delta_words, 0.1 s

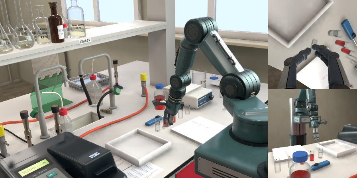R 117 595 1228, -21 94 27, -7 -29 96, 4, tips 0 -10 122, 10 6 122, -10 11 123. Camera 688, -2 33 94, 100 5 0

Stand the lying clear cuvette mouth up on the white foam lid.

R right 20 up 1 away 10 tipnear 2 ccw 3 tipright 7 close 4t500505499i500499499m500494498
